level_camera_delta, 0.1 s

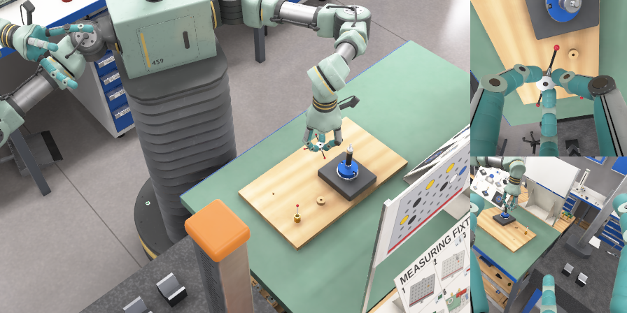R -455 887 1085, 92 7 -38, -39 17 -91, 142, tips 0 -82 147, 71 41 147, -71 41 147. L 147 1184 1017, 0 100 0, 83 0 -56, 15, tips 0 12 146, 15 -8 146, -16 -8 146. Base. Camera 1370, -5 77 64, 100 7 0

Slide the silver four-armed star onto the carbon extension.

R500500500500500500500 L538487504500473500485t500494497i488504494m511504495 B500500500
